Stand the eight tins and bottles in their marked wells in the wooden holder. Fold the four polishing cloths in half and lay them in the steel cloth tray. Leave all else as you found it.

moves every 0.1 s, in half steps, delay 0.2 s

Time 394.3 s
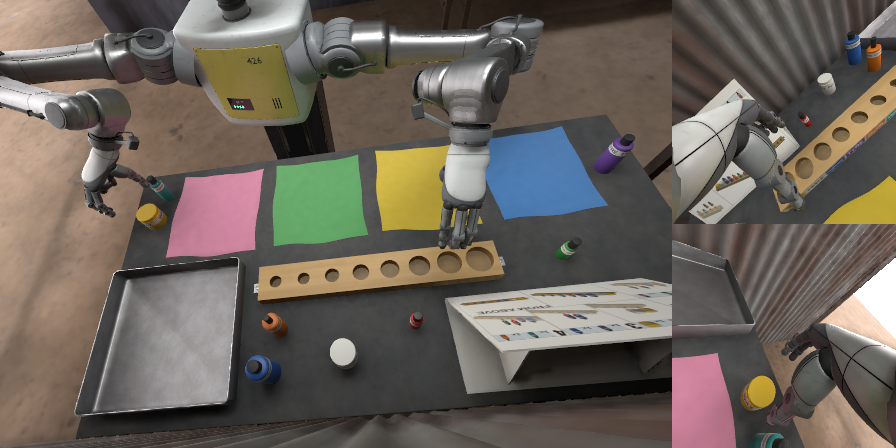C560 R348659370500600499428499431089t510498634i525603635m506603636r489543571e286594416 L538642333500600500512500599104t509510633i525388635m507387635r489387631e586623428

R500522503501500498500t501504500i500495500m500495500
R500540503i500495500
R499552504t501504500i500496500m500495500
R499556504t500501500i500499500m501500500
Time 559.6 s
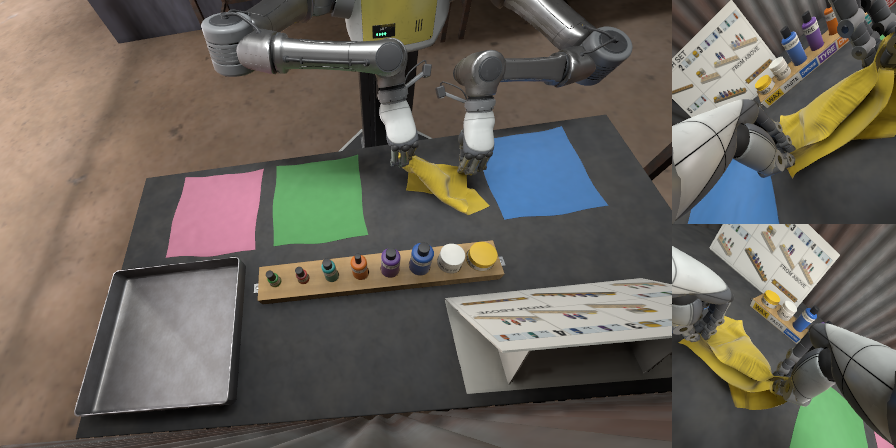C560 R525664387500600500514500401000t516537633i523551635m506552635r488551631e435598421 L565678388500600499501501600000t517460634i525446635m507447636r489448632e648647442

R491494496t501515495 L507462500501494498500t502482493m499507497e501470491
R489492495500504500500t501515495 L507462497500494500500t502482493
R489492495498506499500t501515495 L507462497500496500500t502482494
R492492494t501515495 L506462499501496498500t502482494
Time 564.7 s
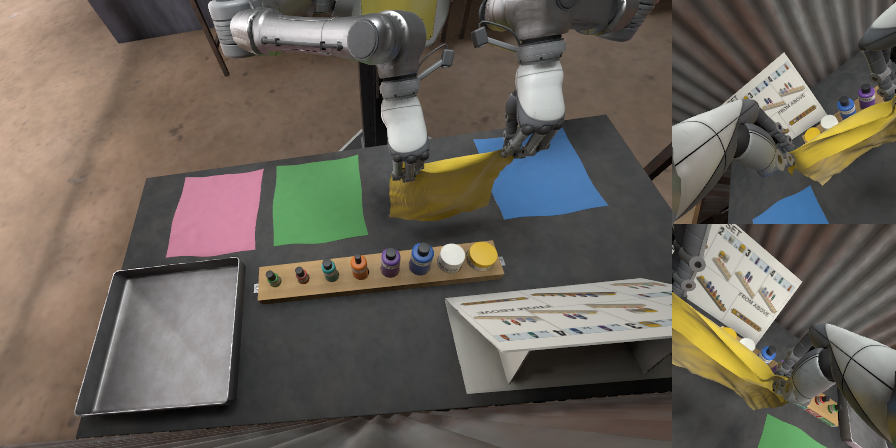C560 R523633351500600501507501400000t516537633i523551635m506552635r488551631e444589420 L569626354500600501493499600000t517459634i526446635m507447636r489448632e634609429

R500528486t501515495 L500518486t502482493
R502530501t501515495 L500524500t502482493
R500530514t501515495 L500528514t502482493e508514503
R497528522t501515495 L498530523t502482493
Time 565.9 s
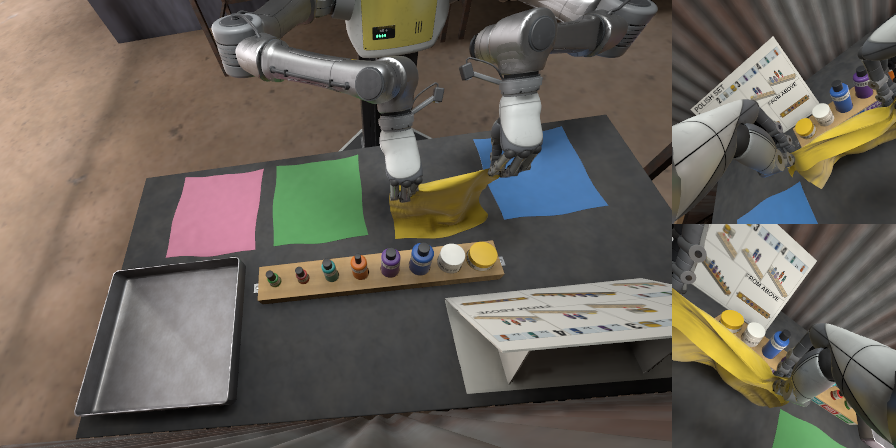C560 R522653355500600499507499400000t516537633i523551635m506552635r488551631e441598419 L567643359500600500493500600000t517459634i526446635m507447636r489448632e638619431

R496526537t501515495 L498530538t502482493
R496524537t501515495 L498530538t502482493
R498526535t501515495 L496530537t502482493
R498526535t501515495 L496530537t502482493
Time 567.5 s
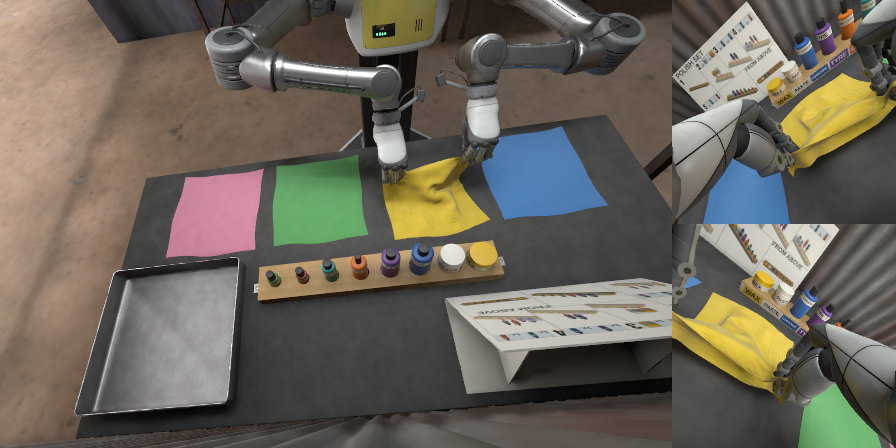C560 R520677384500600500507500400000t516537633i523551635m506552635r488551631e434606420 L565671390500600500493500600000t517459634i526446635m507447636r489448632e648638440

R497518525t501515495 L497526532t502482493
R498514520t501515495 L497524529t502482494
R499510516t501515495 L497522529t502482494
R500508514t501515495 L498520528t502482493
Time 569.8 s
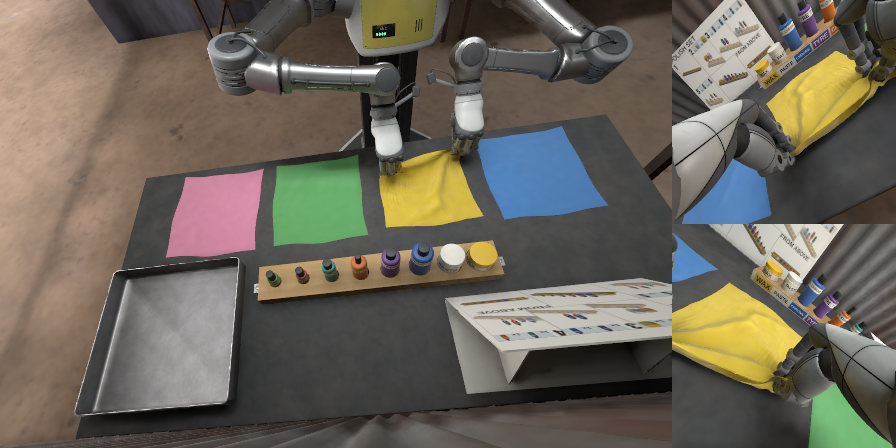C560 R519683395500600500507500400000t516537633i523551635m506552635r488551631e433609420 L564683407500600500493500600000t517459634i526446635m507447636r489448632e650648444

R498484499t501515495 L500482497t502482493
R500494497t501515495 L501494496t502482493
R502504494t501515495 L500504493t502482493
R500510493t501515495 L501510491t502482493
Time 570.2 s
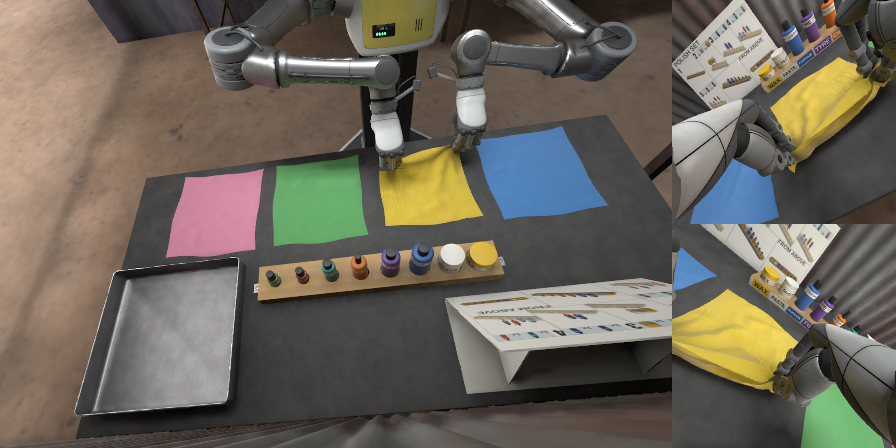C560 R519678394500600500507500400000t516537633i523551635m506552635r488551631e433606421 L564678407500600500493500600000t517459634i526446635m507447636r489448632e649645443

R500514493t501515495 L501514491t502482493
R499514494t501515495 L500514493t502482493
R499514494t501515495 L500514493t502482493
R499514494t501515495 L500512493497500500500t502482493
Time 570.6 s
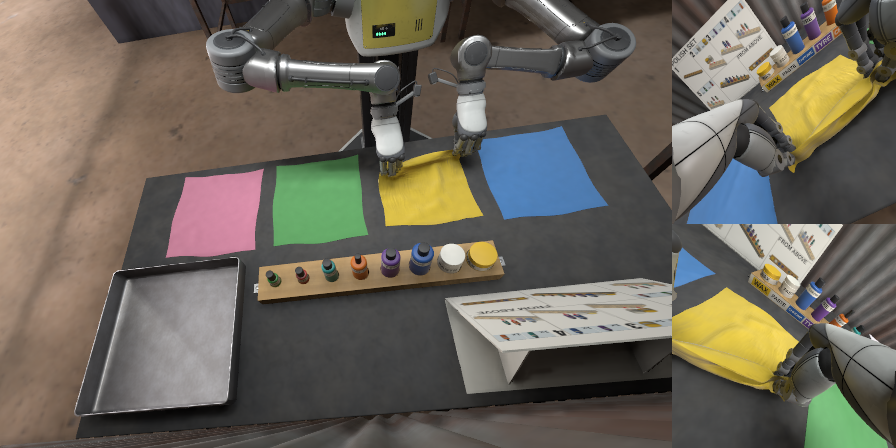C560 R520681392500600500507500400000t516537633i523551635m506552635r488551631e433608420 L565681404500600500493500600000t517459634i526446635m507447636r489448632e650646443

R501512496497500500500t501515495 L500512493t502482494
R502512497496500499500t501515495 L499512494t502482494
R502512497t501515495 L501514496498500499500t502482493
R500512497t501515495 L501512496497500500500t502482493
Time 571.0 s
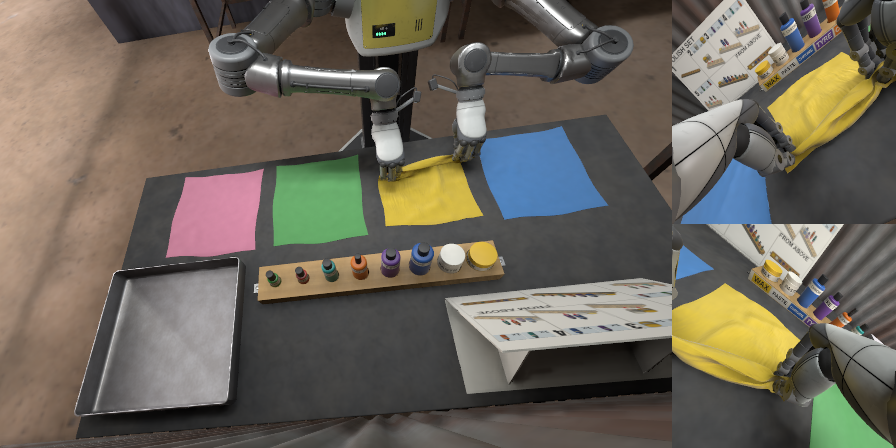C560 R520684391500600499507499400000t516537633i523551635m506552635r488551631e434610420 L565684402500600499493501600000t517459634i526446635m507447636r489448632e650648444

R500510497498500499500t501515495 L498510496t502482493
R498508499t501515495 L498508499t502482493
R498506499t501515495 L498506499t502482493
Rt501515495 L501506498t502482493
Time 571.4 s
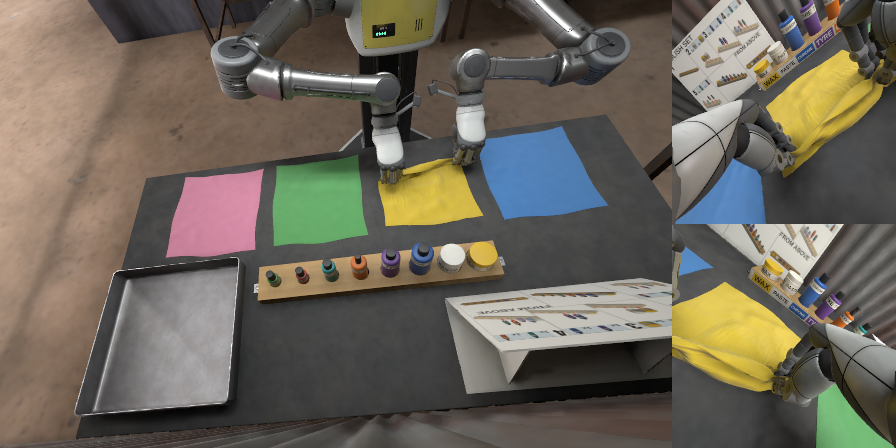C560 R520686390500600498507498400000t516537633i523551634m506552635r488551631e434612420 L565686401500600498493502600000t517459634i526446635m507447636r489448632e650649445

Rt501515495 Lt502482494
Rt501515495 Lt502483494
Rt501515495 Lt502483494
Rt501515495 L499502502498500499500t502483494
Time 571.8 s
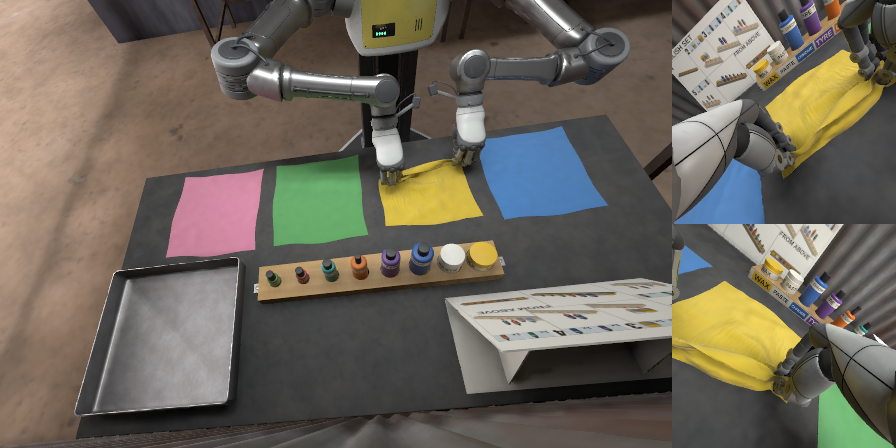C560 R520687390501600498507498400000t516537633i523551634m506552635r488551631e434612420 L565687401500600498493502600000t517459634i526446635m507447636r489448632e650650445

Rt501515495 Lt502483493
Rt501515495 Lt502483494
Rt501514495i499491496 Lt502483494
R498502506497500500500t501512497i500495498m500498498r500503500 L499502504498500499500t501487496i497507498m500504498r500498500
R499502512t501507499i501504500m500504499r500507500 L499502509496500499500t501493498i498501499m500499498r500496500
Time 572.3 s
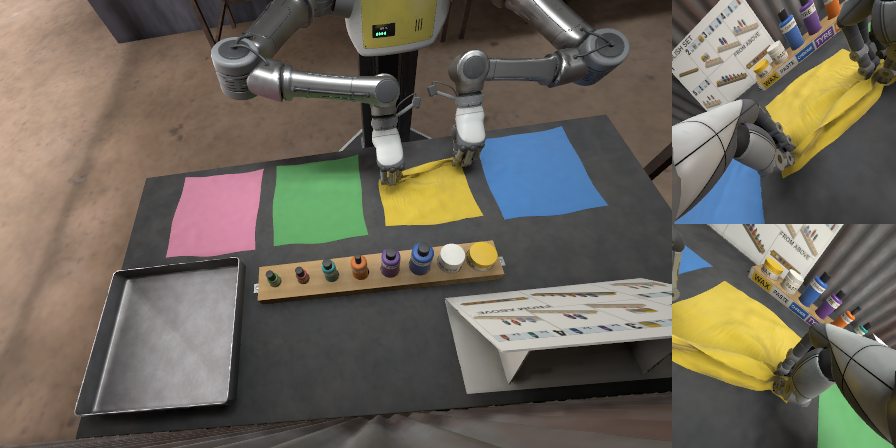C560 R520687390500600498507498400000t516537633i523551634m506552635r488551631e434612419 L565687401500600498493502600000t517459634i526446635m507447636r489448632e650650445

R500502514t500501501i501514502m500511500r500511500 L499502512t500501500i499494500m500492499r500492500
R499502512t500502501i500509500m500507500r500507500 L499502512t500498500i500495500m499496499r500495500
R499502512t499497501i499511500m500509500r500507500 L499502512t500502500i501491500m500493500r500494500
R499502512t500498501r500503500 L499500509i500496498m500497500r500498500
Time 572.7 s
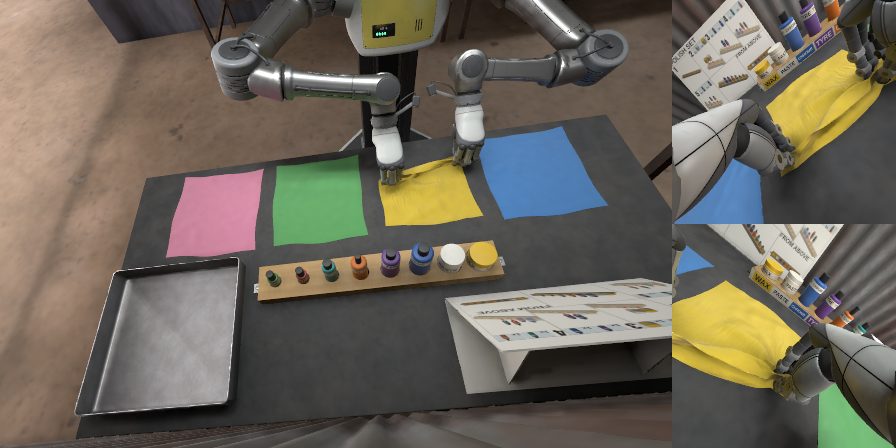C560 R520687391500600496507496400000t517539633i525554635m506556635r488556631e434612419 L565687402501600496493504600000t517459634i525445636m507445636r489445632e650651445

R498500513t499493500i499511500m501509500r500506500 L499500509t499506500i500495497m500493500r500495500
R498500513t499493501m501505501r500503500 L499500512t499505501i500498499m500496501r500498500
R498500513t498489501i500509501m500506501r500505500 L499500512t499508501i500497501m500493501r500495500
R499500512t498490501i501503501m500502501r500504500 L499500509t498509501i500498502m500494501r500495500
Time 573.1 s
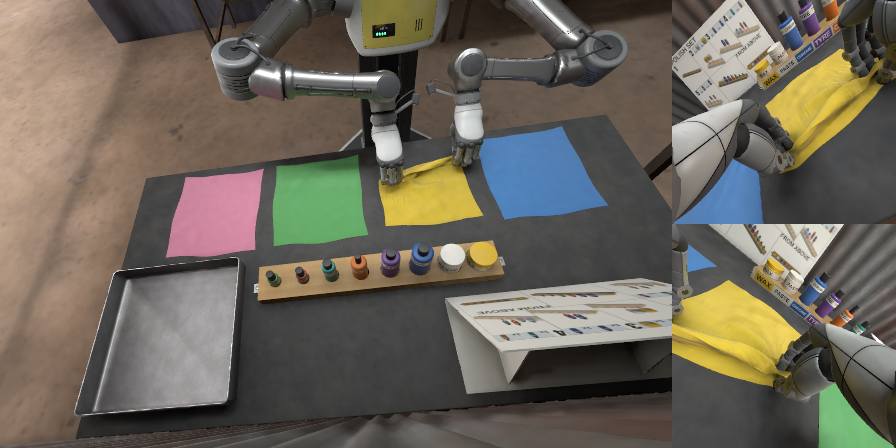C560 R520687393500600496507496400009t517540634i524565635m506566635r488564631e434612419 L565687403500600496493504600005t517459634i525437635m507439635r489439632e650651446

R499502512t498486501i501502501m500505500r500506500 L498500510t498511500i500497501m500492500r500494500
R498502513t498489500i501499500m500502500r500503500 L499500512t499508500i500499500m500496500r500498500
R500502514t498487500i500503500m500505499r500505500 L499500512t498510500i500496500m500494500r500496500
R500502514i500502500m499502500r500502500 L499500509i499497500
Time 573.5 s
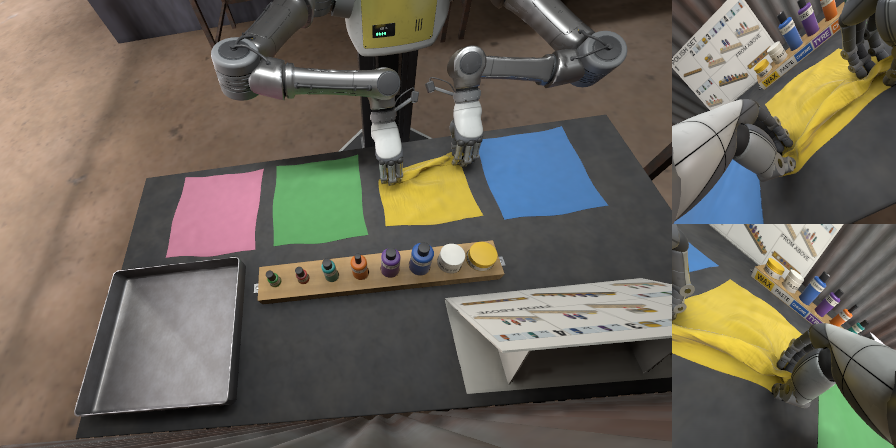C560 R519687395500600496507496400026t515531634i525573635m507573636r488571631e434612420 L564687405501600496493504600019t516466634i525432636m506430635r489432631e650652446

R499502516t498488500i500504500m499505499r500505500 L499500509t499507500i499496500m500496500r500496500
R497502515t498489500i500503500m500502500r500504500 L499500512t499507500i499495499m500496500r500496500
R498502513t498487500i500507500m500505500r500508500 L499500512e501496498
R500502514m500502500 L499500512t499506500i500496499m500497499r500496500
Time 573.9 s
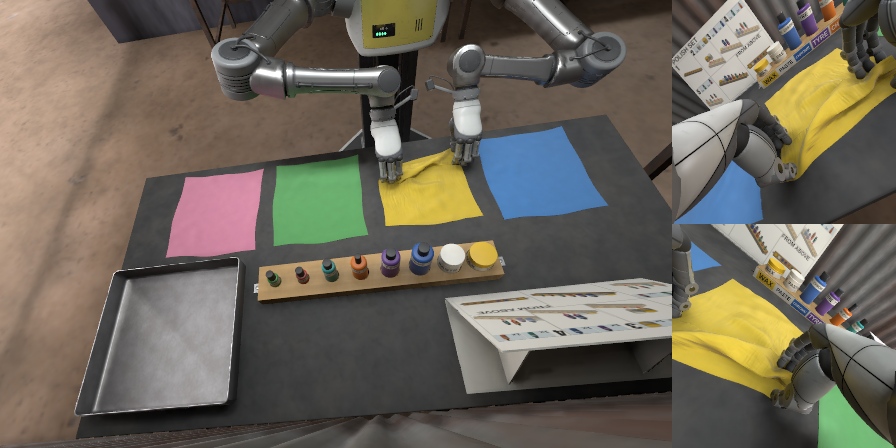C560 R519687397500600496507496400038t514523633i525576635m506578635r488576631e434612419 L564687407500600496493504600032t515474634i525427636m506425635r489428632e650652446

R500500514t498488500i500508500m500505500r501508500 L499500509t499503501i500498500m500498500r500499500
R500500514t498491500i500503500r500503500 L499500509t500494500i500503500m500502500r500503500
R498502513t498490500i500504500m500505500r500505500 L499500512t501488498i500508499m500505499
R498502513i500503500m500504500r500504500 L499500512t501486497i500509499m500506499
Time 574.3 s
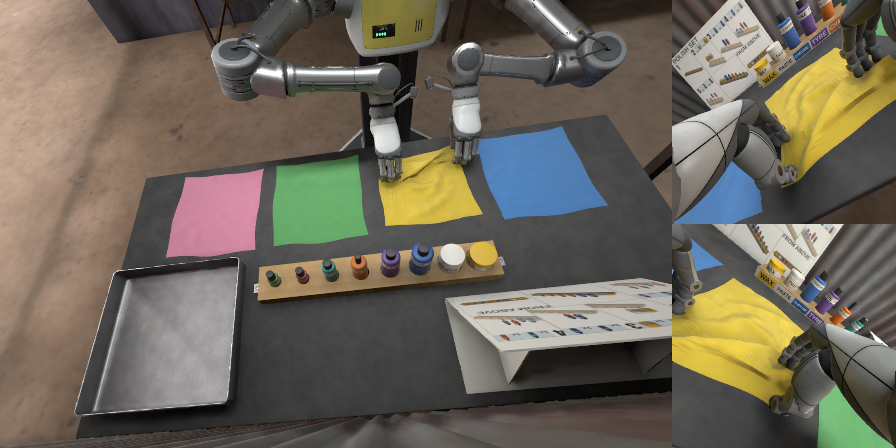C560 R519687400500600496507496400054t513513633i525583636m506583635r489585631e434612419 L564687409501600496493504600039t514476633i524422635m507420635r488424632e650652446

R498502513t498490499i500506500m500506500r500507500 L498500510t500494499i500504500m500502500r500499500e493524507
R498502513t499493499i500504500m500503500r500504500 L496498509t498505501i500497501m500498501r500496500e485548514
R500502514t499492499i500505500m500505500r500506499 L498498510t497515502i501490501m500493501r500491500e479564520
R500500514t499493500i500505500m500505500r500506499 L499500509t498509502i501496501m500499501r500497500e476572524
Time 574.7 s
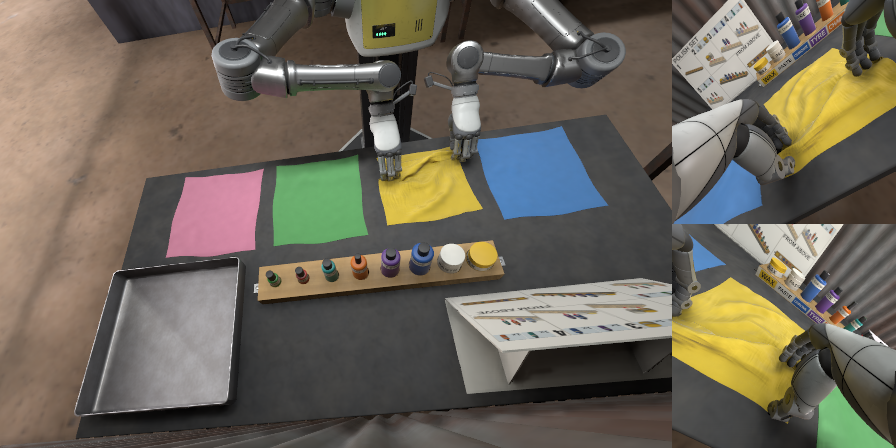C560 R519687402500600496507496400066t512507633i525588636m506589635r489592631e434613419 L564688411501600496493504600020t516463632i524429634m507426634r489428632e649654447

R500500514t499492500i500507500m500506500r500507499 L499500509t499508501i500495500m500497500r500496500e473570525
R499500512t500498500i500505500r500505500 L500500510t499508501i500495500m500495500r500496500e472558522
R499500509t501504501 Lt498509500m500494500e484536513
Rt501506501r500500501 Lt498509500m500497500
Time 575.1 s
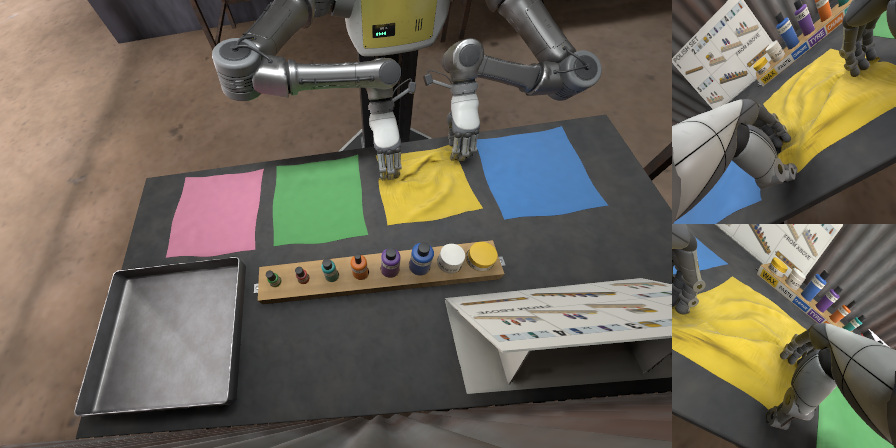C560 R519687404500600496507496400081t510498633i525595636m506595635r489600630e434613419 L564687412500600496493504600036t514474634i525422636m507422635r488422632e644669451

Rt501505501r500498501 Lt499508500
Rt501505500r500496501 Lt499507500
Rt501505500r500496501
R499498502r500495500 L499498502e496506502
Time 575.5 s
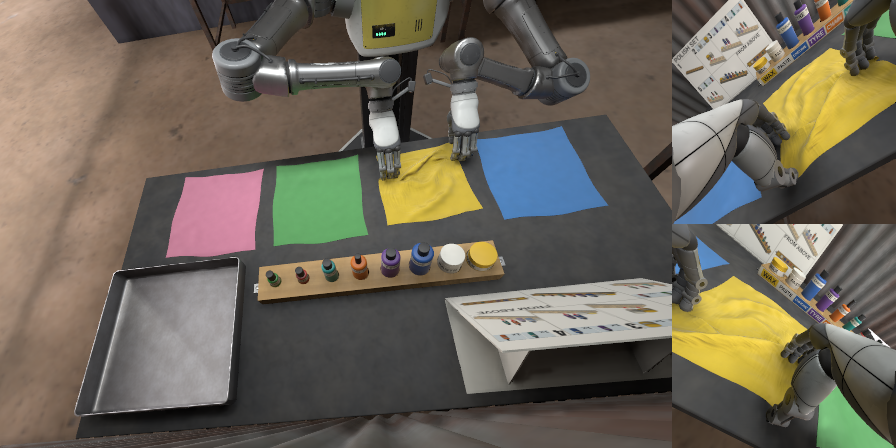C560 R519687405500600496507496400080t511501634i525598636m506597635r489603631e434613419 L564687413500600496493504600047t513481634i525417635m507417635r488417632e642673453

R500494503r500495500 L499494502e487516505
R500484503t500500501r500495500 L499488502t500501500i500501500r500501500e485516504
R500476503t500499500 L500486500t501493500i500504500m500501500r500504500e488510499
R499478502r501500500 L499490502t501486499i499506499m500503500r500505500e491506499
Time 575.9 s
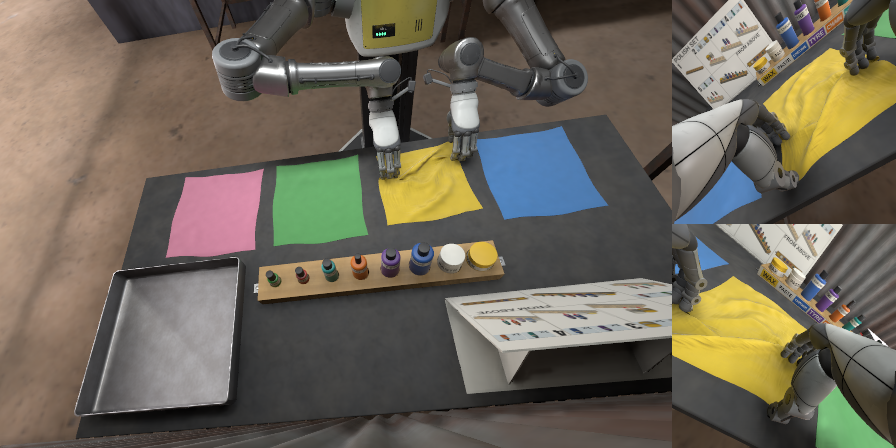C560 R519687405500600496507496400076t511506634i525598636m506597635r489599631e434612419 L564687413501600496493504600052t513485634i525417635m507417635r488417632e641675453

Rt500499500r500501500 Lt500499500i500499500m500500501r500498500
R500496500 Lt500502500m500499500
Lt499505501
Rr500501500
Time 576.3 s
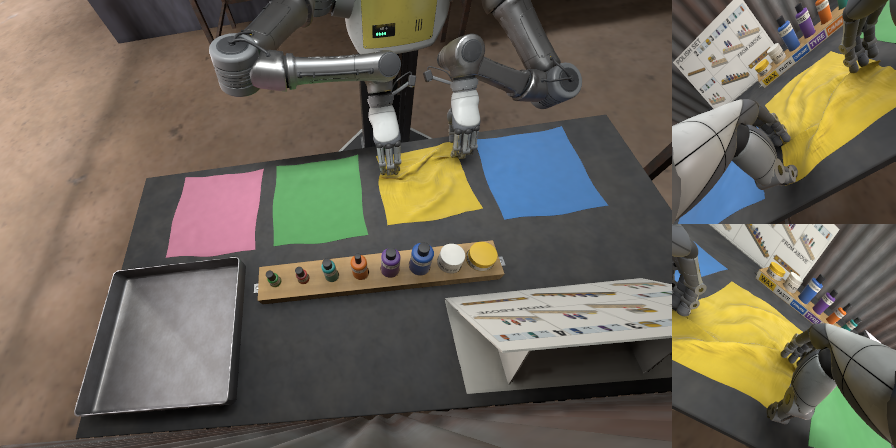C560 R518683405500600496507496400077t511505634i525598636m506597635r489597631e434610420 L564685413500600496493504600040t514476633i524422635m507419635r488421632e639677453

hold
L500498500
R500496500 L501496498503500500500
R500490497 L501492496504500501500
R497484493 L500488490507500500500e503482485
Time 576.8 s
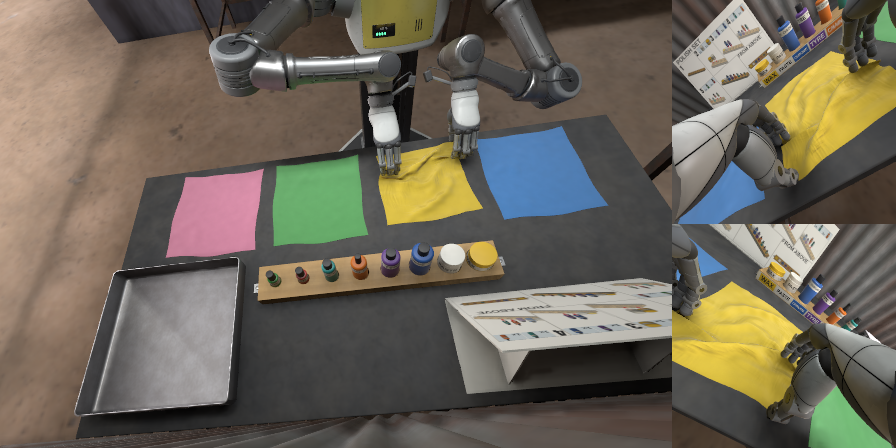C560 R519683405500600497507497400077t511504634i525598636m506597635r489598631e434610420 L564685413501600496493504600047t513481634i525418635m507417635r488417632e639677453

R497480491t500501500i500499500m500498500r500498500 L499486484509500501500t500498500i500502500m500502500r500502500e505472479
R498478486t501504500i500496500m500495500r500495500 L498484482509500501500t500495499m500501500e503468478
R497480481t501506500i500494500m500495500r500493500 L499482480509500501500t501490499i500504500m500502500r500504500e506464477
R496482471502502501500t501508500i500492500m500495500 L498480474t500498500i500502500m500502500e512454476
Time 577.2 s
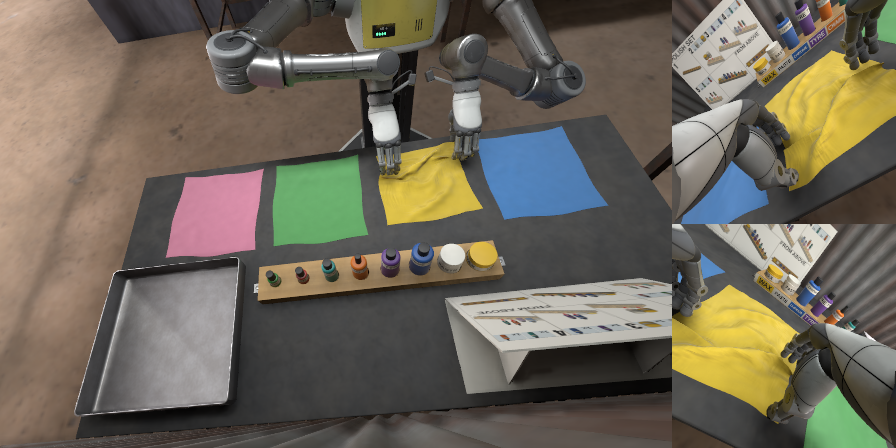C560 R518681403500600496507496400077t511504634i525598636m506597635r489598631e433608420 L564683410500600501493499600047t513481634i525418635m507418635r488417632e639673450

R498484464t501505500i500495500m500494500r500494500 L499480470t500499500i500502500m500501500r500504500e516448477
R500484458t501506500i500494500m500492500r500495500 L500480466497500500500t500494499i500505499m500503500e519442479
R500484458503500500500t501507500i500494500m500490500r500494500 L498480464t500498500i500504500r500503500e517442480
R499484460t502510500i500492500m500495500r500495500 L498480464496500499500m500504500r500503500e513446482
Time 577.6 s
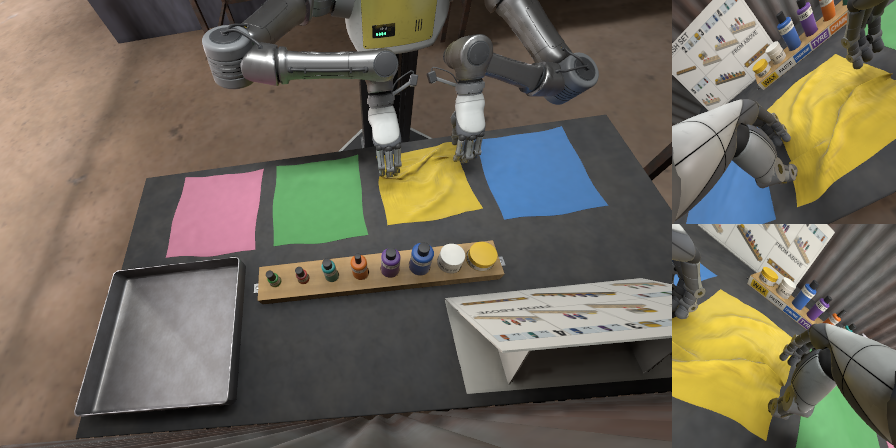C560 R518677397500600498506498400062t512512634i525590636m506590635r489590631e432606421 L564680405500600505493495600039t514475634i525421635m507420635r488421632e641664445

R498486464t501503500i500495500m500495500r500495500 L498480467494500501500t500501501i500501501m500504501e510452485
R498490474500500500500t500503500i500495500m500497500r500495500 L497480469494500501500t500497500i500502500m500501500e504466488
R499494484t499500500i500499500m500499500r500496500 L499482473494500501500t501490498i499505499m500502499
Rt500506499i500496499m500499500 L499488480t500499500i500501500m500501500
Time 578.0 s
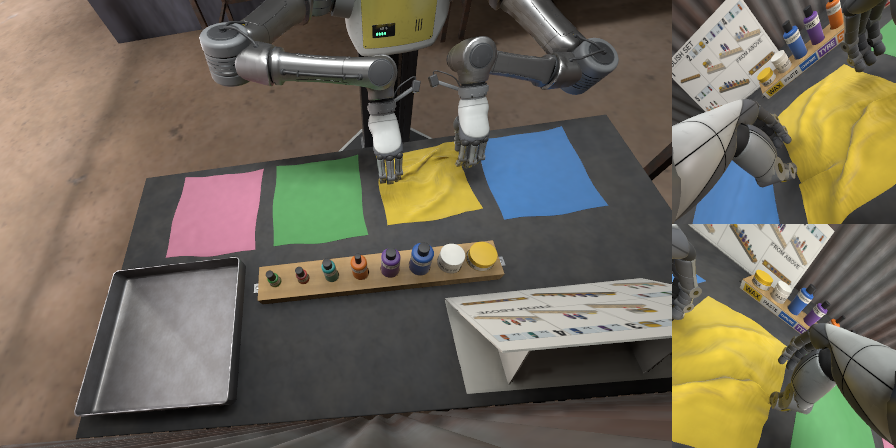C560 R518674388500600499506499400045t514521634i525582636m506582635r489584631e431604422 L563676397500600503493497600032t515473634i525425636m506424635r488425632e644652441

Rt500501500i500499500 L501492488t499503500i500499500m500502500
R500498503t500501500i500498500 L499494494498500499500
Rt500506499i500496499m500498499
Rt500501500i501500500m500499500
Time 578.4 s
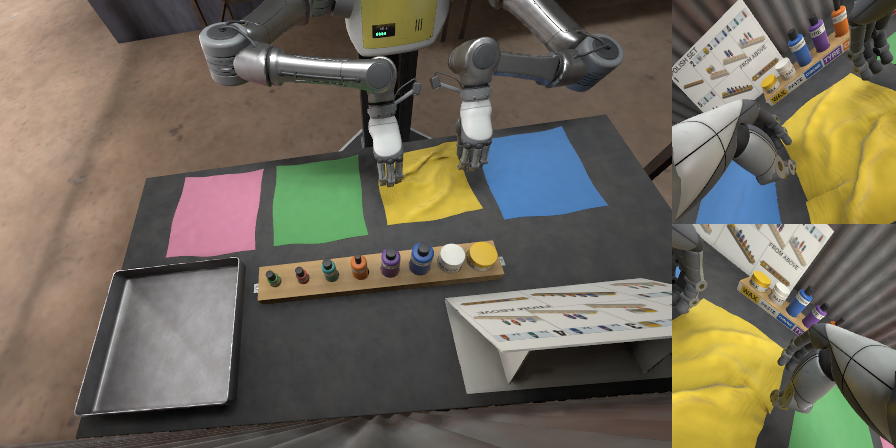C560 R517673386500600500506500400040t514523634i525579635m506580635r489580631e431604422 L563674392500600501493499600025t516468633i525428635m506425635r489425632e644649440

Rt500499500i500501500
R500498500t500498501i500501501m500499501r500498500 L502500501
R500502493t500502500i499499500m501500500 L502504494
R500508483t500508499i499496500m500499500r500497500 L503508485
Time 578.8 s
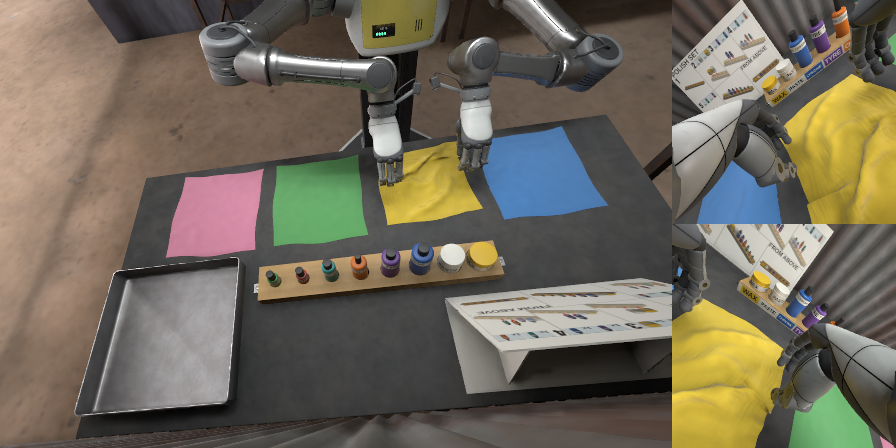C560 R517673386500600499506500400036t514525634i525577635m506578635r489580631e431604422 L563673391500600500493500600030t515472634i525427635m506426635r489425632e643649440

R502514470t500501500i500499500 L502514472499500502500
R503518458t500503500i500498500m500498500r500498500 L504518463497500500500
R505520455498498499500t500498501 L506520460
R502520455m500499500r500498500 L507520459497500500500
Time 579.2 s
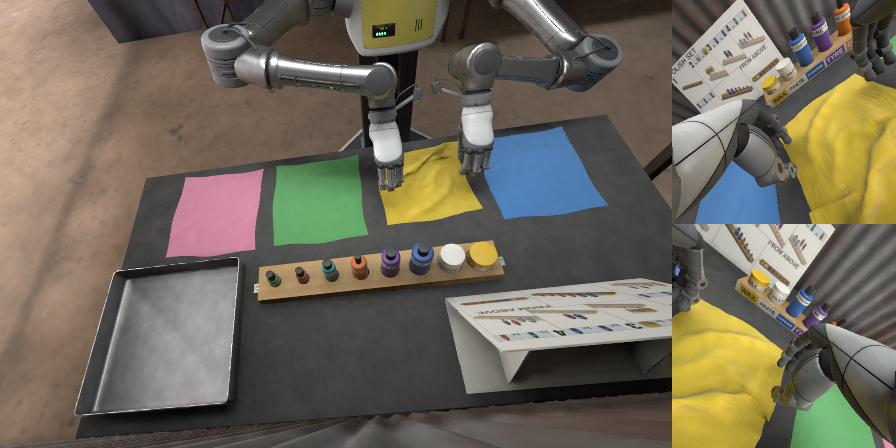C560 R518675382499600500506500400032t515528633i524575635m506577635r489577631e432606421 L563675387500600500493500600030t515472634i525427635m506426635r489425632e643650440

R501520457t500505499i500496500m500498500 L506520460
R501520460t500501500i500499500 L504520463
R501518471t500503500i500499500m500499500 L502520472497500500500
R501516484t500498500i500501500m500499500 L501518484
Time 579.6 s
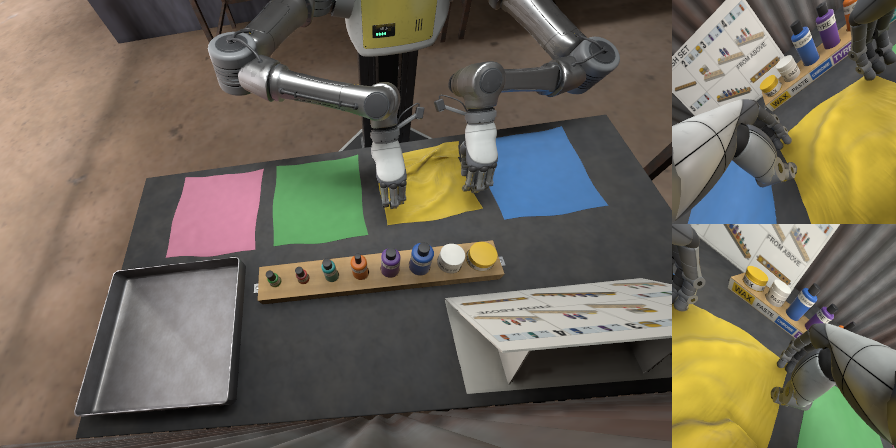C560 R518680371500600500507500400031t515528634i524574635m507576635r489575631e434609420 L565680378500600499493501600030t515472634i525427635m506426635r489425632e642651440

R501516496 L501516496
R500514500498500499500t500498500 L502514501
R500514500 L500514503e500506503
R500512500498500499500 L500512500e502502501
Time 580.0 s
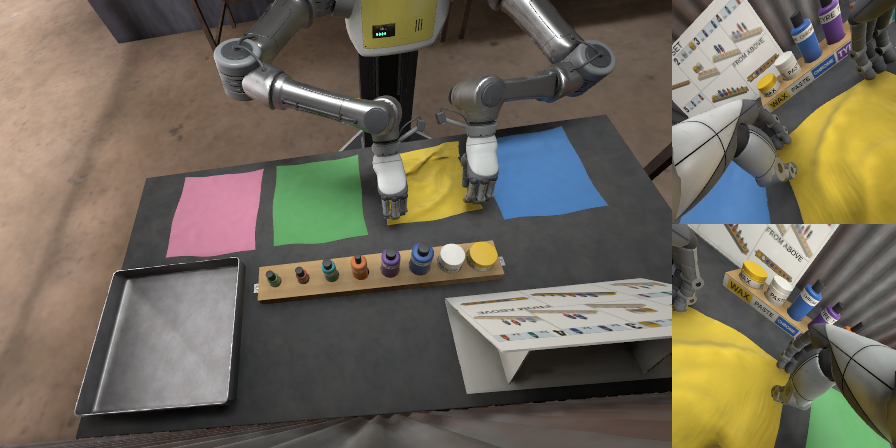C560 R519684367500600500507500400029t515529634i524573635m507574635r489574631e436612419 L565684373500600499493501600030t515472634i525427635m506426635r489425632e641653440

R500510503 L500508500
R499504502 L500504500
R500500497 L501502496
R500500490 L500500490
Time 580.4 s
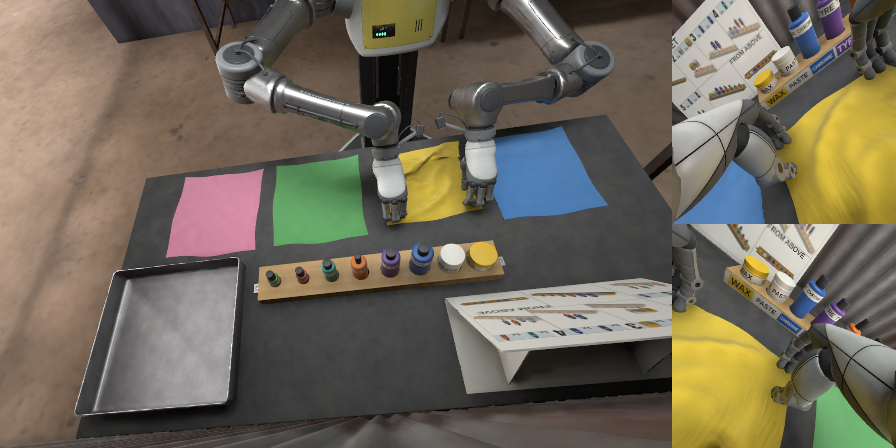C560 R519687366500600499507499400030t515528634i524573635m507574635r489574631e436614419 L565687373500600498493502600030t515472634i525427635m506426635r489425632e642654440

R500500486 L501500484r500502500
R500500483 L502500480t500494499i500503499m500501500r500505500
R500500483 L502500480t501489498i500505499m500502499r500506500
R501500481t500503500 L502500480t501489498
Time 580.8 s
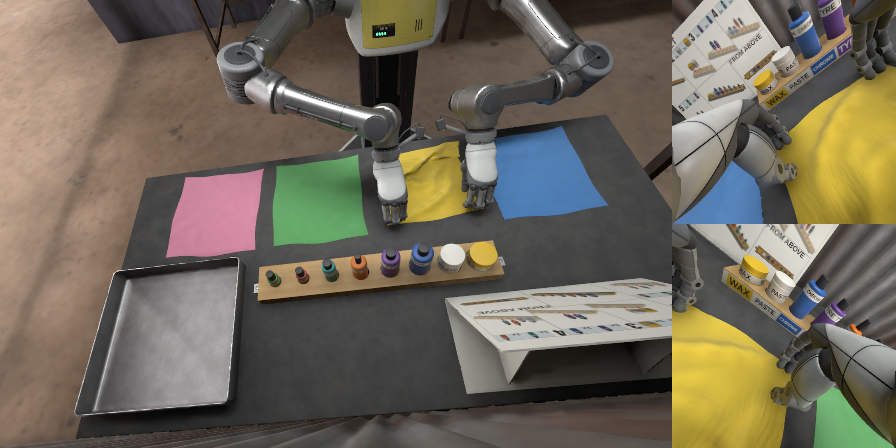C560 R519687364500600499507499400032t514526634i524573635m507573635r489574631e436614418 L565687371500600498493501600031t514474634i525427635m506427635r489426632e641654440

R500500483 L501500481t500493499
R500500483t501505500 L502498480t499499500m500501500r500502500
R500500483 L503498482t499502501i500499501m500501501
R500500483t501506499 L503500482i500498501r500502500
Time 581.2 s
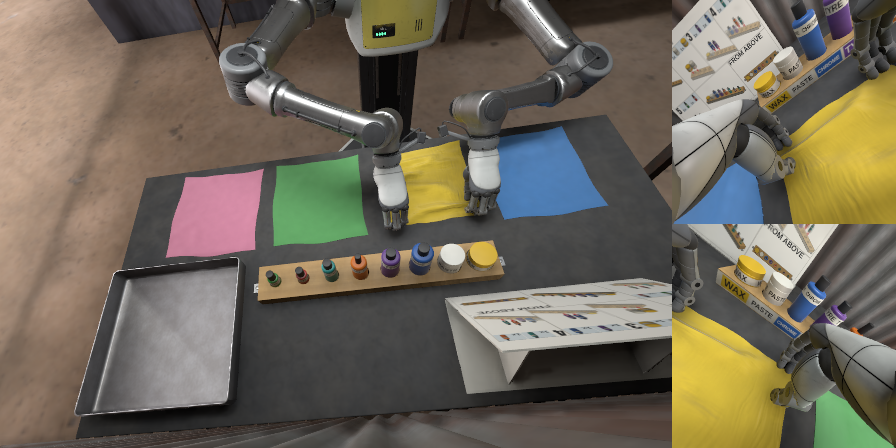C560 R519687360500600499507499400033t514525635i524573635m507574635r489574631e438615418 L566688366500600499493501600018t516465632i525432634m506429634r489432632e640653439

R501502484 L501498481t499502501
R501502484 L504500481m500501500r500502500
R499500487 L503500485
R500498493t501504499 L501498491
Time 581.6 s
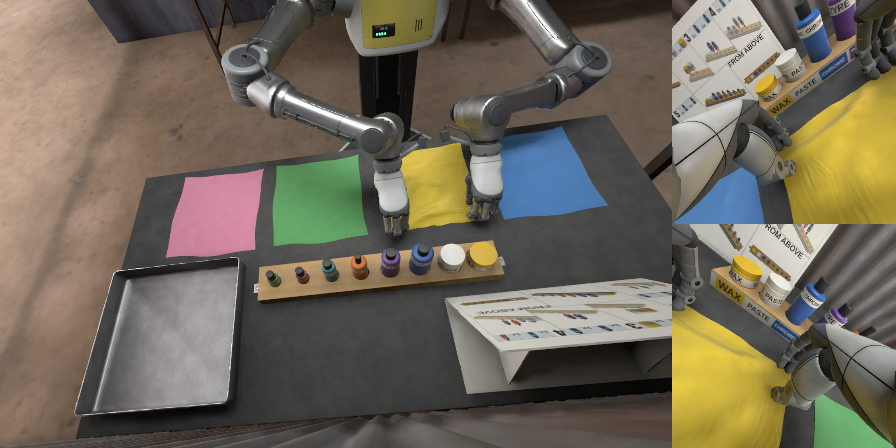C560 R519687357500600499507499400030t515527635i524573635m507574635r489574631e439615417 L566687362500600499493501600023t515469634i525431635m506430635r489434632e638652438

R501492498 L500494497
R500484503t500502499i500502500m500501500r500501500 L500486503
R500478507t500498500i500501500 L500478507t500501500i500499500m500499500r500497500
R499474512t499495501i500502500m500502500r500502500 L500472510i500498500m500498500r500494500
